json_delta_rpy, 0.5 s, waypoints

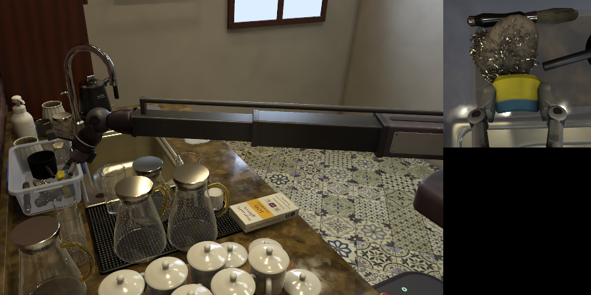R 599 1068 862, 0 62 -79, 100 0 0, 38. Camera -418 1051 1454, 79 -38 -48, -42 -91 1

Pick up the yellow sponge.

{"arm": {"position": {"x": -0.1, "y": 0.1, "z": 38.2}, "rotation": {"roll": 0.2, "pitch": 0.0, "yaw": -0.3}, "grip": 0.51}}
